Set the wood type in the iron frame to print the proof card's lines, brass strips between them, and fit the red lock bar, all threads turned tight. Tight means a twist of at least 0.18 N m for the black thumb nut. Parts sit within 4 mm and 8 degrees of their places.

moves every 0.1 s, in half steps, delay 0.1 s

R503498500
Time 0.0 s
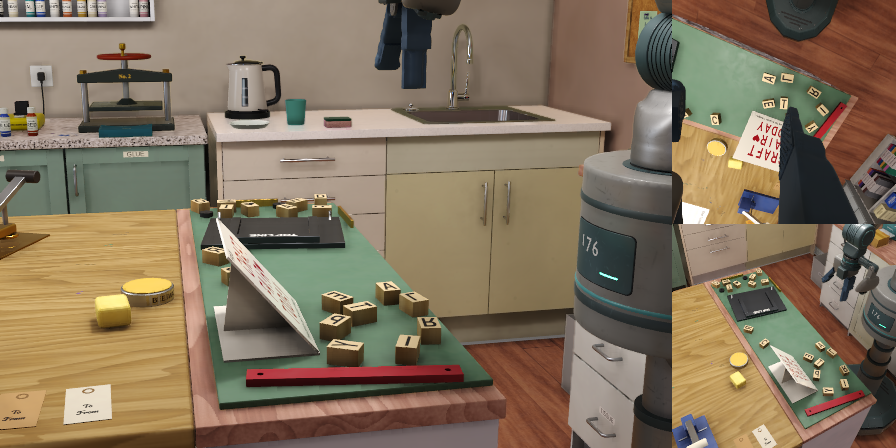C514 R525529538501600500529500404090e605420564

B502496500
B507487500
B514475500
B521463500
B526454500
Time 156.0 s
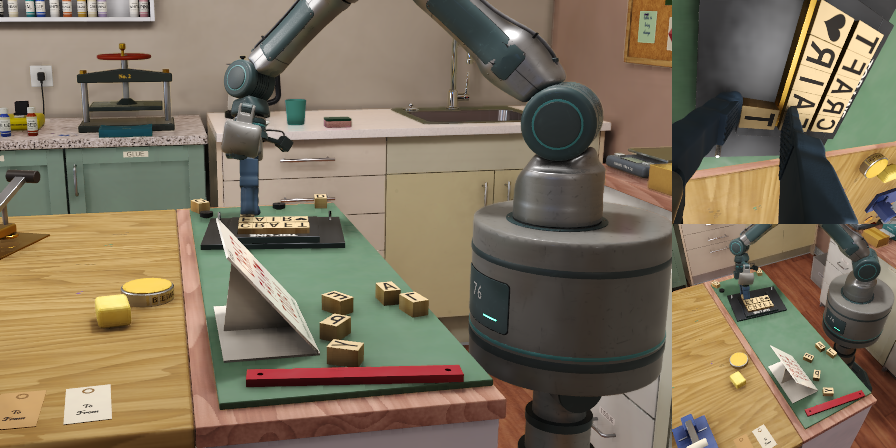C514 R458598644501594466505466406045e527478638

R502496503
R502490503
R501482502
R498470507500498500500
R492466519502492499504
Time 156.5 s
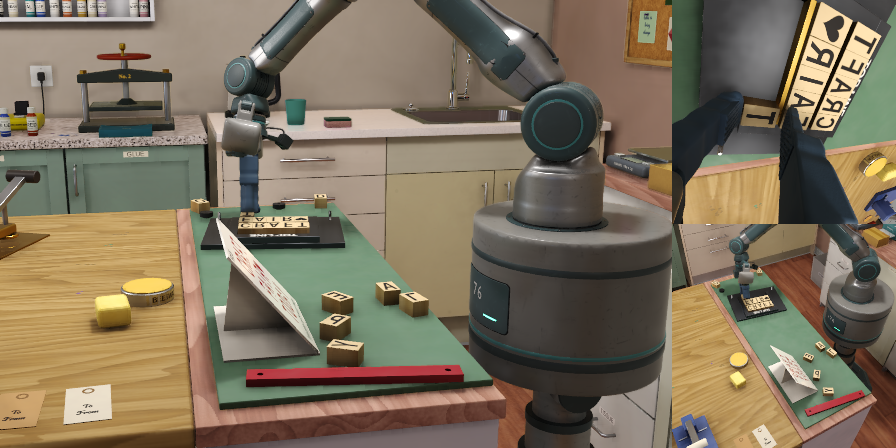C514 R458596645502594466505466406044e528478638

R476474545506482501500
R461488571508474501500
R446496595510466503500
R438500608511462502500
R436504612512460503500
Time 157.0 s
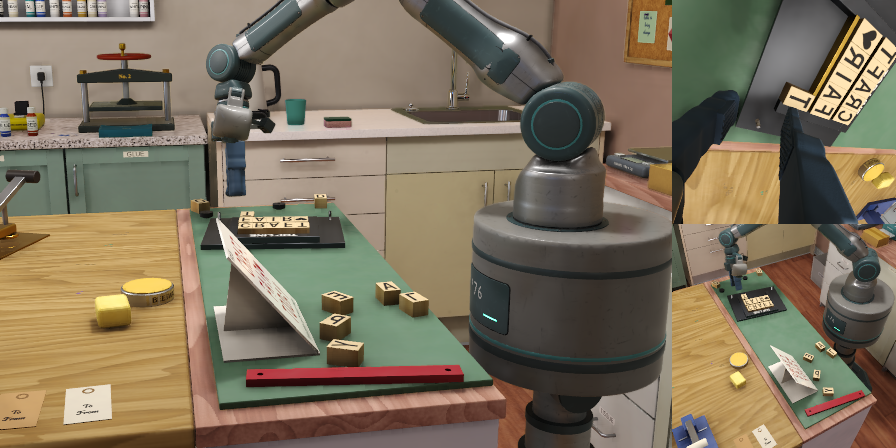C514 R447592663507596473526472408048e519491646

R438510608512460506500
R449518593509466506500
R462522570508474504500
R478518541505484504500
R492510519505492504500
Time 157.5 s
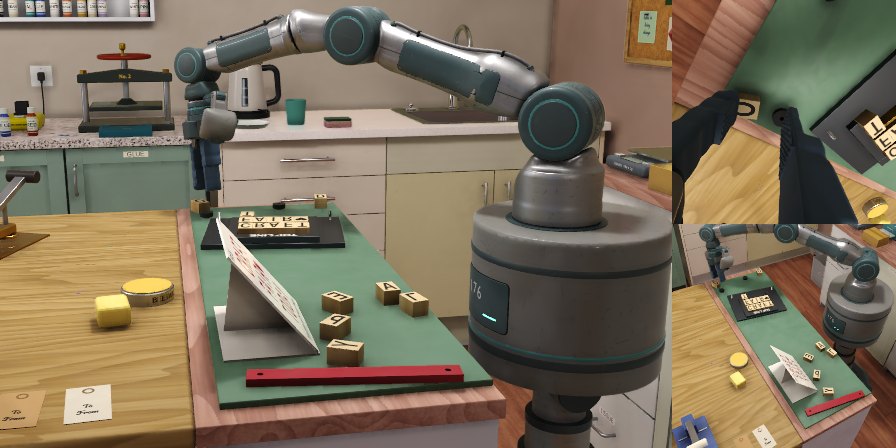C514 R433596687511598483554479418048e510520655

hold
R503498498
hold
hold
R503500498
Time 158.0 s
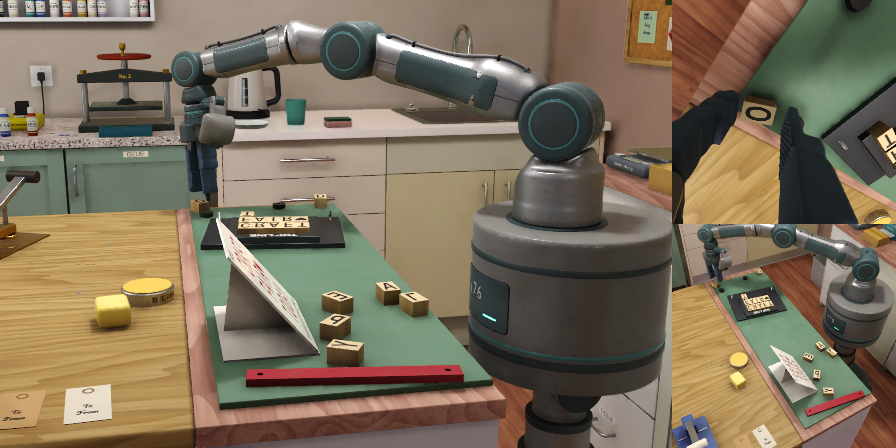C514 R432597689511598485556481419048e509520655

R502504499
R502512499
R502518499
R503518498
R503516498
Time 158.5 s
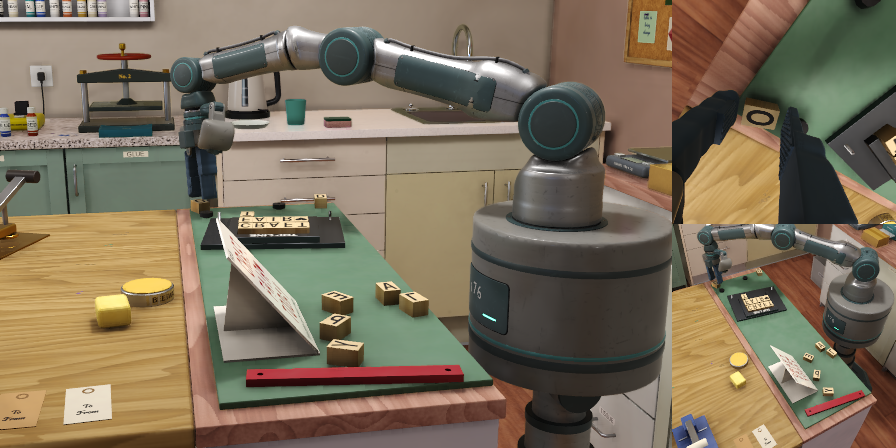C514 R432601689511598485555481419048e509523655

R503512498
R504506499500500500500
hold
R506498498
R505498496500500500486
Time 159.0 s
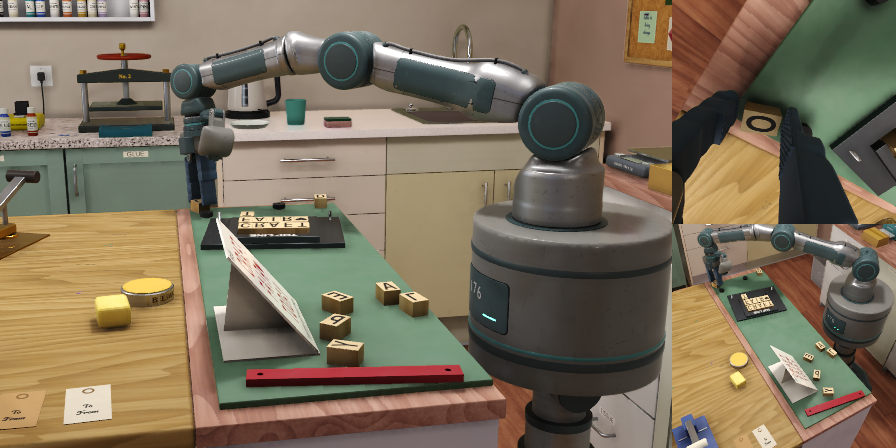C514 R432604689511598484555481419048e508525656

hold
hold
hold
hold
R503496498500500500494
hold
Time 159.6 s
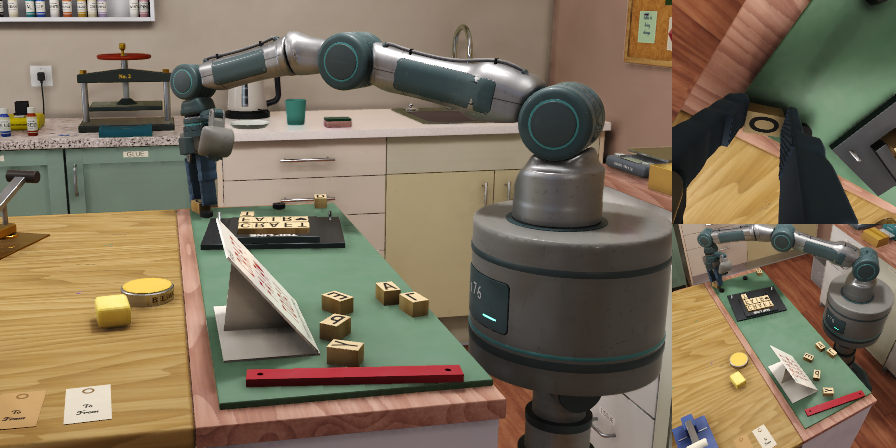C514 R432604689511598484555481419038e508526656

hold
hold
hold
R506496498
R508496497
hold
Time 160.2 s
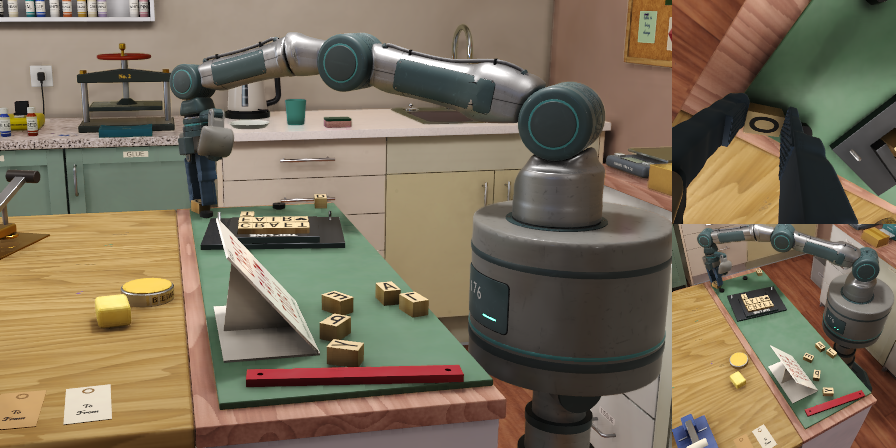C514 R432604689511598484555481419038e508525655

hold
hold
R503488498
R505476496
R506456495
R511440492500502500500
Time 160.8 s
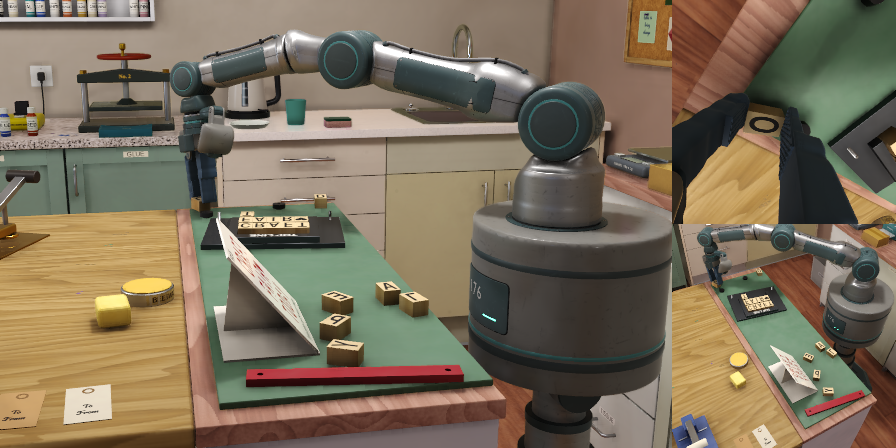C514 R432601689511598484555481419038e509523655

R522432479500508500500
R534438462500514500500
R551458442500522500500
R565480430498528501500
R574492418498532501500
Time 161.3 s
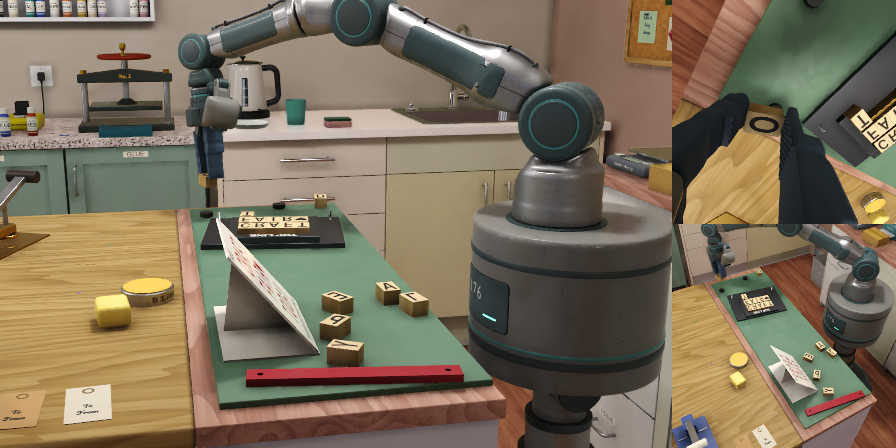C514 R440588679509598483544481412038e518495648

R580496410500534500500
R584502405499536498500
R584510408499536498500
R572518422499530498500
R555522439499524498500
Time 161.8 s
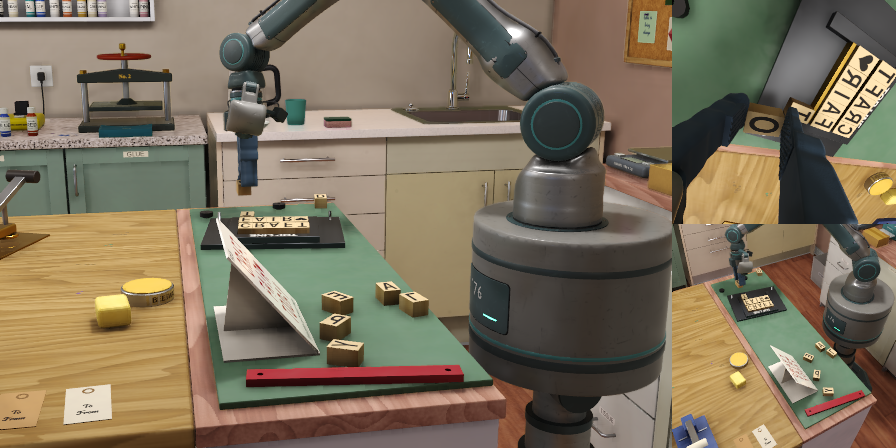C514 R460589656502598482515482403038e534472636

R536518461497514500500
R518510481497506500500
R507502492
R503500498
hold
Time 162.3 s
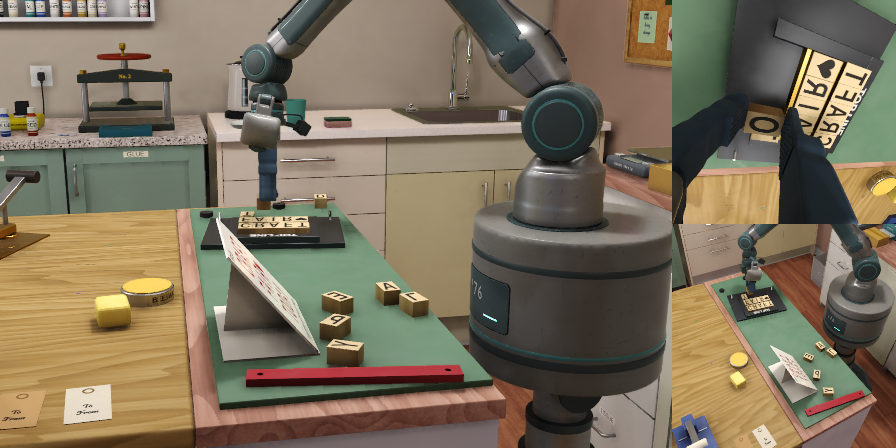C514 R466593649501598480505480402038e535470634

hold
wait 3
R500498500
hold
hold
hold
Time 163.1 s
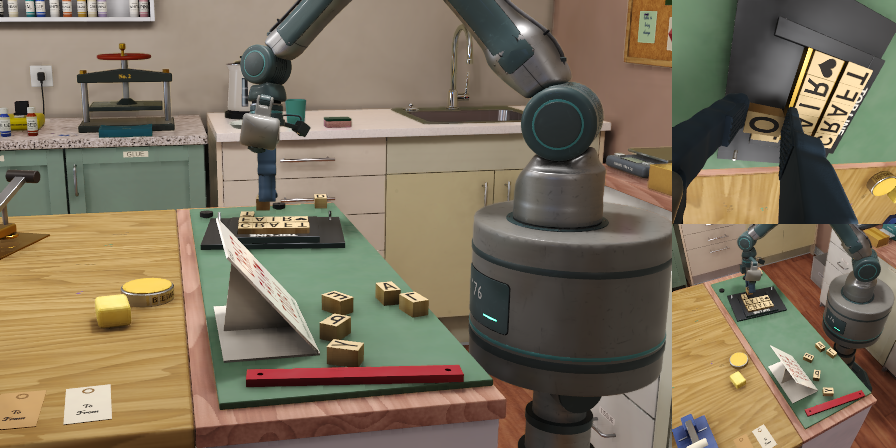C514 R466593649501598480505480402038e535470634

R504500499
R506506498
R504518499
R502526499
R499526498
R496520498
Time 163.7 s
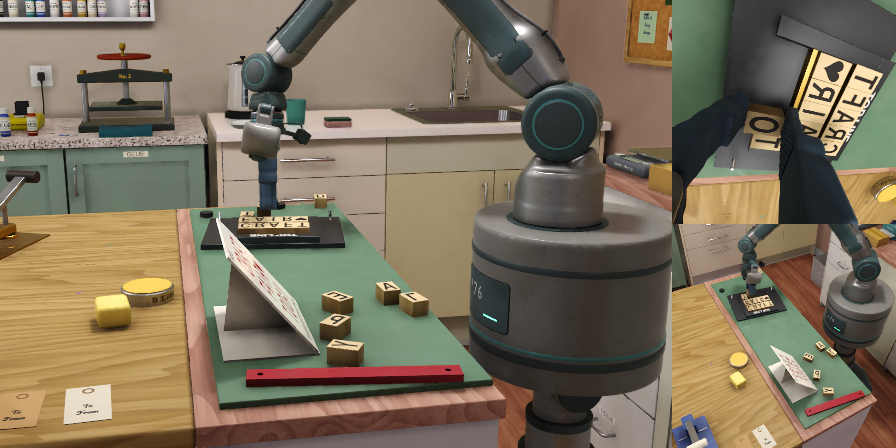C514 R466598649501598480505480402038e533472635

R494512499
R496504498
R498498497
R500496497502500499510
R502496499502500499505
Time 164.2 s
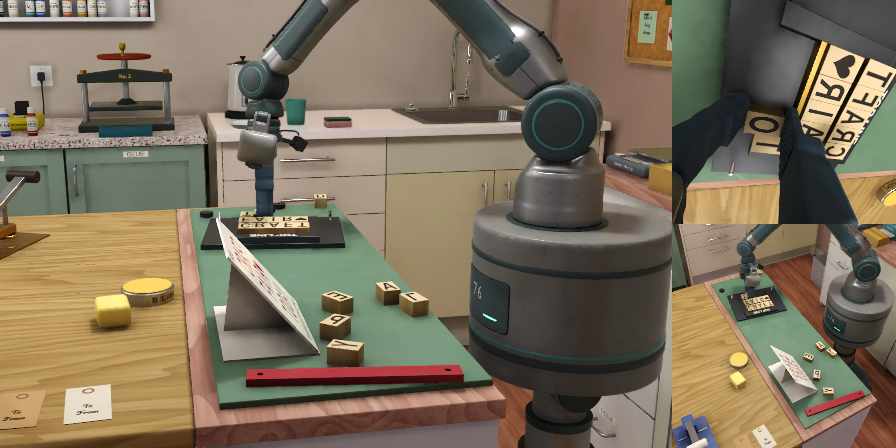C514 R465600649501598481505481402039e531474635

hold
hold
R503496500498500501500
R502492499488500501500
R500488497477500499500
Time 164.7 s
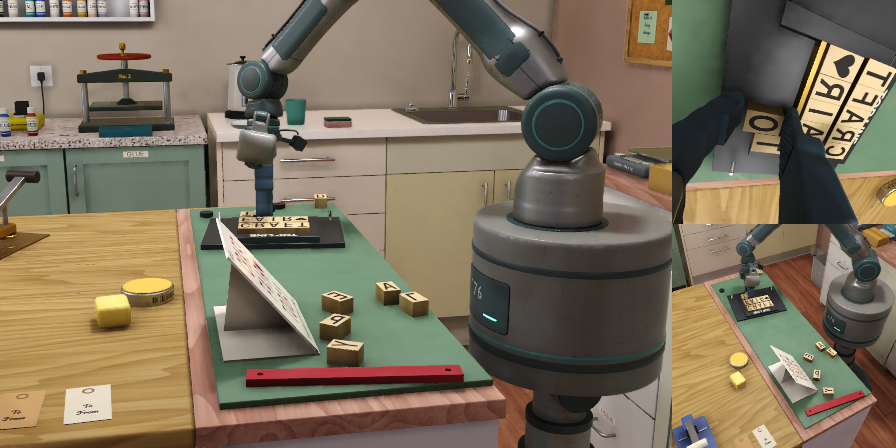C514 R465600649501597478505478403043e531474636

R499488496477500499500
R501490492484500499500
R501492482493500500500
R504496475
R503496478
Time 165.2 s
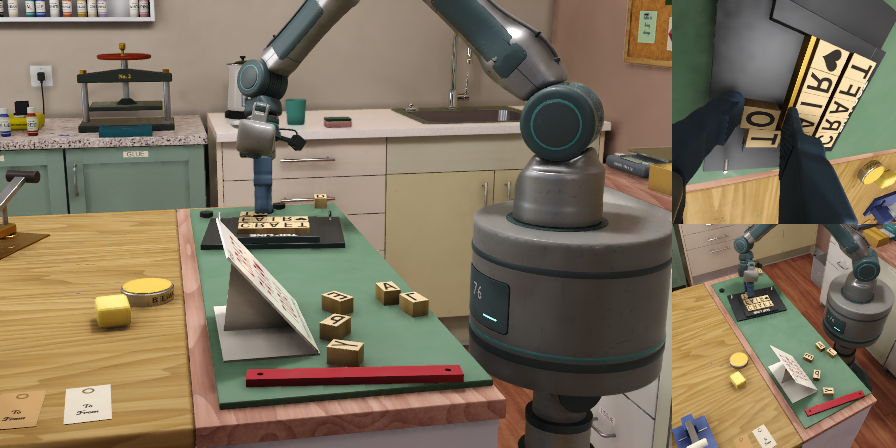C514 R464598646502594466505466406043e530476639

R504496485
hold
hold
R502498499
R501496502
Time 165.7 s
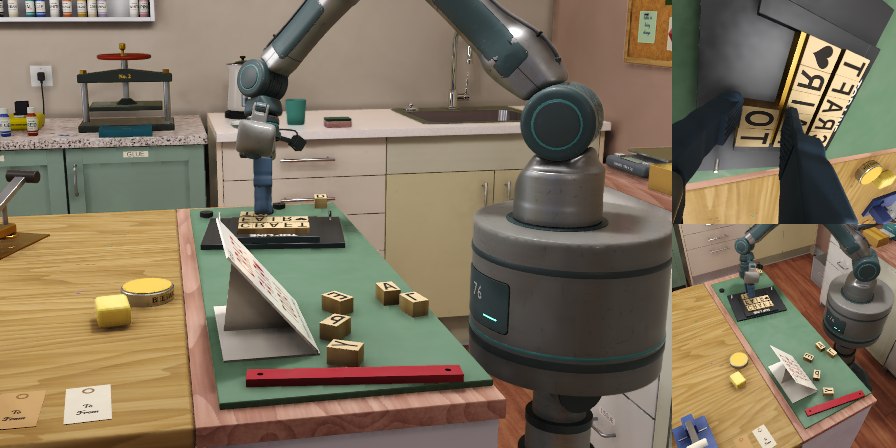C514 R464598645502594466505466406044e531475638

R501492502
R504484502
R508472507
R513466518500500500504
R524474542503500500500
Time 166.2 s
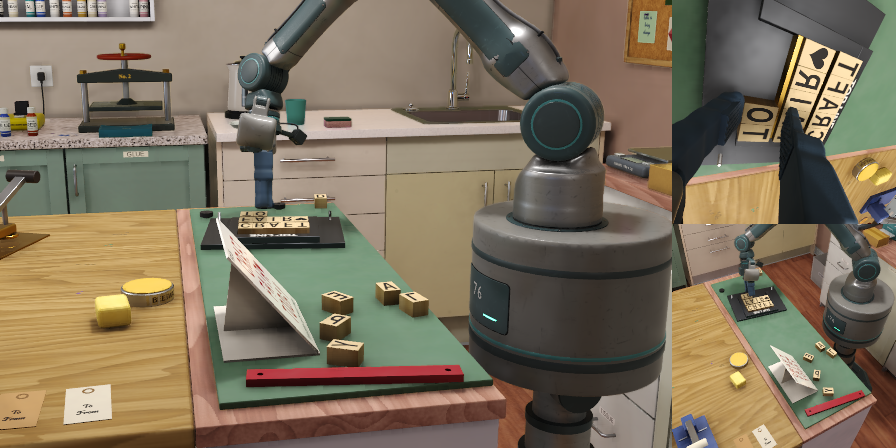C514 R465593647502594466505466406043e533473638

R540486567506500501500
R552496591507500500500
R560496605510500500500
R563498612512500499500
R565498614512498499500
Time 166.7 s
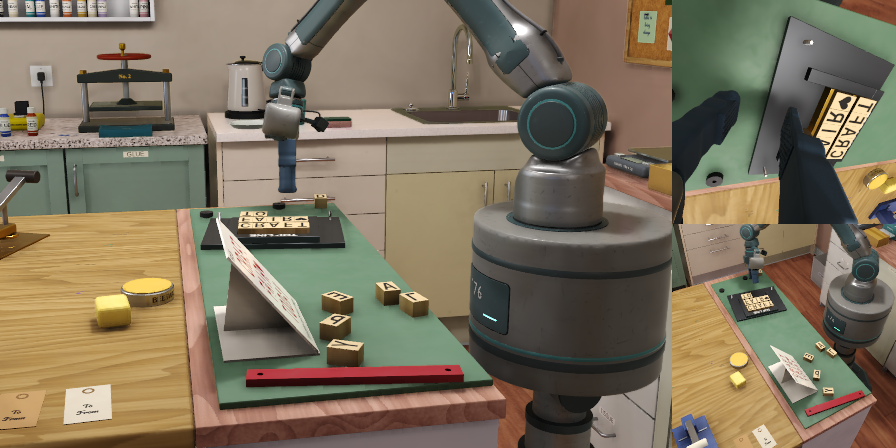C514 R478592671501596473505473404047e541471647

R563504612510498500500
R560510607510500500500
R551518589510500500500
R538522569
R524518539504500499500
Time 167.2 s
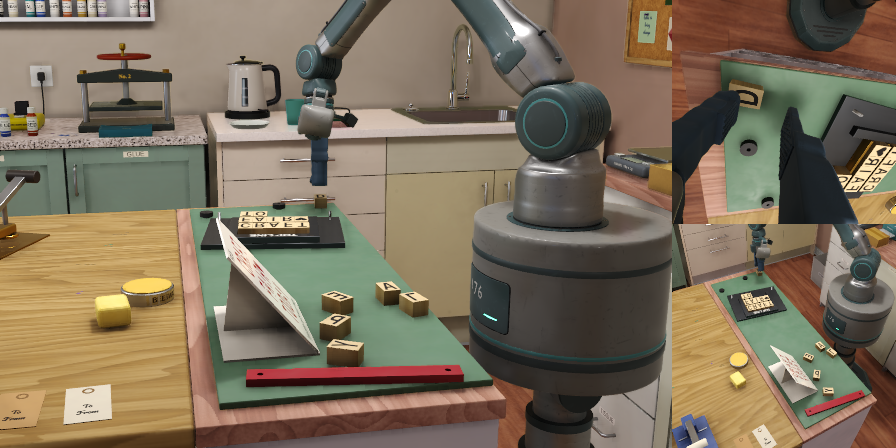C514 R492596697501598479506479402047e546474658

R513510518504500499500
R505502504
hold
R502498499
hold
hold
